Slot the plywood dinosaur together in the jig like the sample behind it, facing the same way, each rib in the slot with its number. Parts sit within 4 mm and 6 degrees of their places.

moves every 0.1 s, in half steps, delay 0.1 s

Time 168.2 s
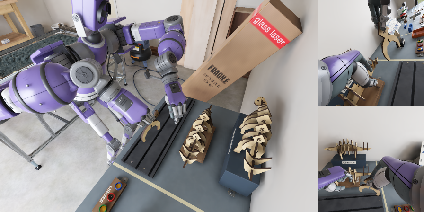C545 R490592339538587530557503418000t515540624i516557625m507544569r490541561e384571326 L507622361503596472460526588015t515474625i515433625m506456574r490460566e515575468

R550480519498538499500 L476500550492468525500
R550498519498538499500 L476502550492470525500
R548500520498538499500 L474502552494470526500
R550500522498538499500 L473502553494468526500
R550500522498538499500 L474500552492468525500e504506535
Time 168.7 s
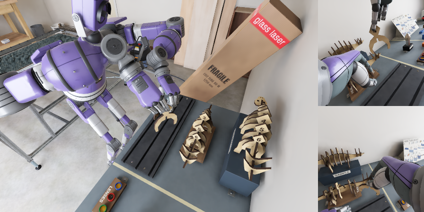C545 R502591343546587516530502405000t515540624i516557625m507544569r490541561e403563330 L501622373492593465435521573015t515474625i515433625m506456574r490460566e517579478

R548500520498538499500 L474502552492470525500e503510534
R548500520497538500500 L474502552492470525500e501510530
R550500519497538500500 L474508552493470523500
R551502520500540500500 L473520553493468523500
R551500520498538499500 L476542550493470523500
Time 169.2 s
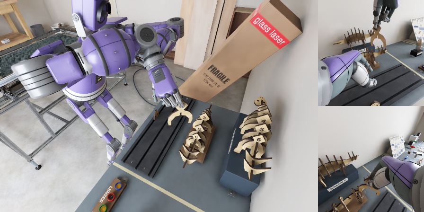C545 R515591347549587499496501400000t515540624i516557625m507544569r490541561e425557341 L494624386484588455414510551015t515474625i515433625m506456574r490460566e518583486

R550502522497538500500 L478564544493472523500
R551502520497538500500 L483578533496480517500e500554513
R551504520498538499500 L490574518497490510500e496546505
R551520520498538499500 L495558506499496504500
R551540520498538499500 L499536502
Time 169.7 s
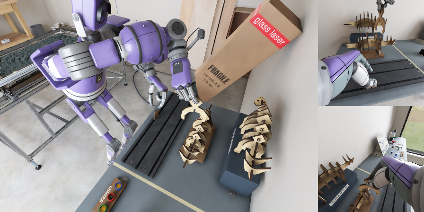C545 R527593352546587482463500407000t515540624i516557625m507544569r490541561e445558358 L490640393480584449407501537015t515474625i515433625m506456574r490460566e518596489

R547558519497534497500 L500514500
R540568515497532497500 L500506500
R526574509498522499500e546566542
R512570505500510500500e523562509
R503554500e511546493
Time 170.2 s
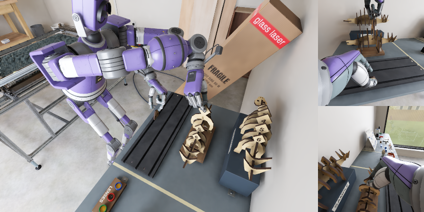C545 R536609355541587471443499418000t515540624i516557625m507544569r490541561e459572371 L490642393480584449407500537015t515474625i515433625m506456574r490460566e518597489

R500532500498500499500
R500510500
hold
hold
hold
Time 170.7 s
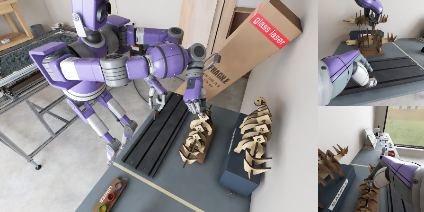C545 R536613355541586470443499418000t515540624i516557625m507544569r490541561e459575370 L490642393480584449407500537015t515474625i515433625m506456574r490460566e518597489

R500500500
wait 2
R501500498504498501500
R504500498507496501500
R503510497507498501500
R500520500
